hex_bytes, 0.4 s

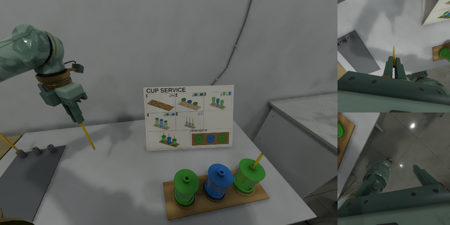R 398 305 -45, 2 100 0, 87 -2 -49, 102. L -291 274 330, 1 100 0, 93 -1 -37, 7. Base. Head 27 37. Camera 540, 0 60 80, 100 0 0

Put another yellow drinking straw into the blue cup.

80080080080080080012C8E5C9675480D7E97FCF07800800800800800
